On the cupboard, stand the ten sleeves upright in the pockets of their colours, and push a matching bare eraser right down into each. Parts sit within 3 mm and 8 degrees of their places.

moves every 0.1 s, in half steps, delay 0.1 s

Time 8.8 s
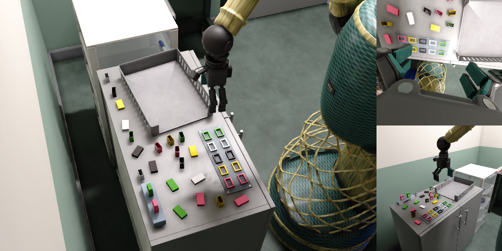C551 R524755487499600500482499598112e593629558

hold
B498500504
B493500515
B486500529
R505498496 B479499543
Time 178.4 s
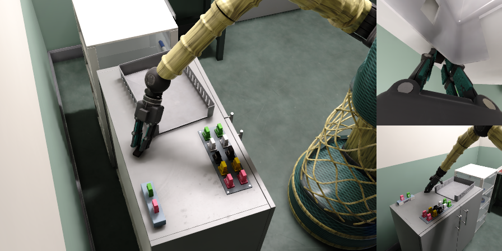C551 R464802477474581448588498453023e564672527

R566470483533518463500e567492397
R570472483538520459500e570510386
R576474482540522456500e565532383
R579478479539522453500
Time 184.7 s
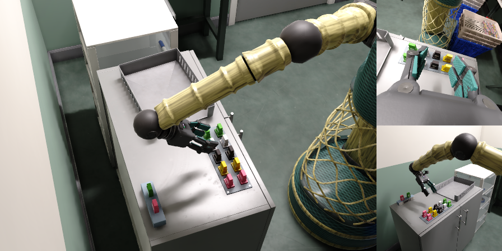C551 R519778463575561525533499405060e580696484

done
